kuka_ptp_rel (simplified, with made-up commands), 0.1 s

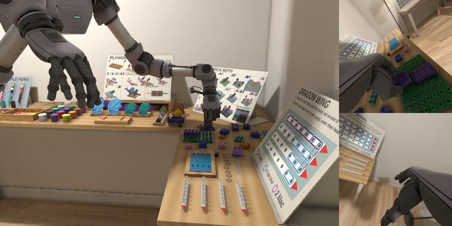R joints 7 24 133 21 -101 16, 451 -330 308, 0 0 -100, 100 0 0, 96, tips 15 -12 123, 26 105 124, 5 106 125, -16 106 122, -40 102 103. L joints 13 32 73 70 -77 -78, 465 408 53, 2 -4 -100, -44 90 -5, 25, tips 15 -26 124, 22 -67 125, 5 -66 125, -12 -43 56, -28 -40 51. Torso joints 633. Base. Camera 888 -720 414, -46 85 -25, 88 48 -1

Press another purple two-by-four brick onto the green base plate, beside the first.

L: PTP_REL {A1 1.32, A2 -0.87, A3 -2.45, A4 -0.73, A5 -1.06, A6 -2.54}
L: GRIP(10.3)
